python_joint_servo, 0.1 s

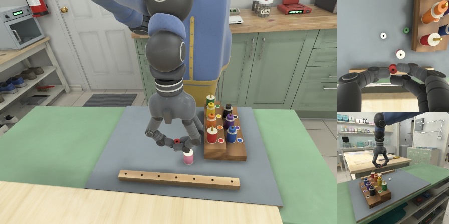R joints 124 4 -115 93 -64 32 83, 741 145 113, 1 2 -100, -11 99 2, 5, tips 0 -17 159, 15 16 161, -15 4 157. Torso joints 482. Camera 1079 272 509, -73 -30 -61, -32 94 -9
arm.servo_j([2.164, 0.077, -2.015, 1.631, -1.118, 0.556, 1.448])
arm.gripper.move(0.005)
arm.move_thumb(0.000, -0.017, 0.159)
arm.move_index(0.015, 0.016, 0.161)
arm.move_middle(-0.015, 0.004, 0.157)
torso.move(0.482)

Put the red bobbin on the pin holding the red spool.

arm.servo_j([2.190, 0.037, -1.974, 1.647, -1.125, 0.584, 1.488])
arm.gripper.move(0.000)
arm.move_thumb(0.000, -0.011, 0.155)
arm.move_index(0.015, 0.008, 0.157)
torso.move(0.483)
